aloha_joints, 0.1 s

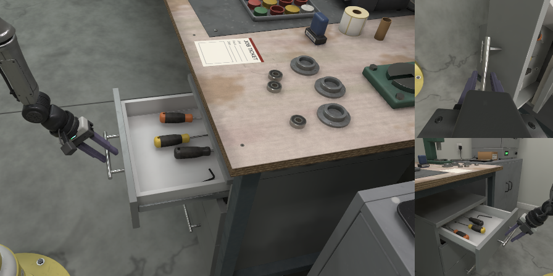R joints -37 45 94 33 -135 30 81, 374 182 24, 58 0 -82, 82 0 58, 30. Camera 401 -541 829, 23 65 -72, 96 -26 7
[-0.654, 0.782, 1.643, 0.583, -2.354, 0.515, 1.409, 0.37]

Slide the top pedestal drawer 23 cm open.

[-0.656, 0.777, 1.643, 0.590, -2.347, 0.514, 1.406, 0.37]
